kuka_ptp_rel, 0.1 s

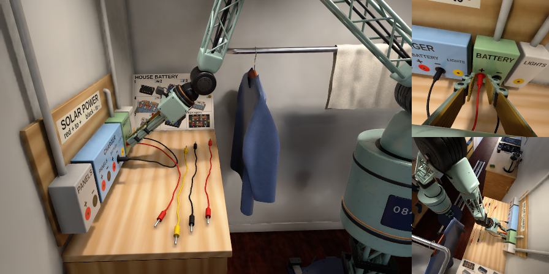R joints 89 43 117 -25 -32 10, 124 -928 122, 24 -74 -63, -95 -31 0, 31. Torso joints 195. Base. Camera 935 -405 541, -87 -26 -41, -28 96 -2

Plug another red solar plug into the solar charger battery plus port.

PTP_REL {A1 0.10, A2 -0.40, A3 0.45, A4 -0.10, A5 -0.07, A6 0.01}
